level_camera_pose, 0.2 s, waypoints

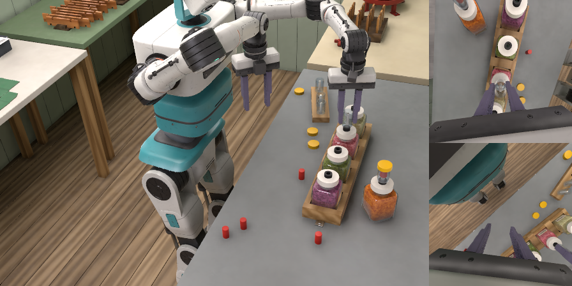R 61 858 1310, 0 100 0, 96 0 26, 54. L 335 931 1305, 0 100 0, -100 0 8, 31. Base. Camera 1096, -5 61 79, 100 8 0
R515715577500600500596500526054 L584733576500600500400500508031 B500500500

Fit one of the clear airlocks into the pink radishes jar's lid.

L584733576500600500400500508021
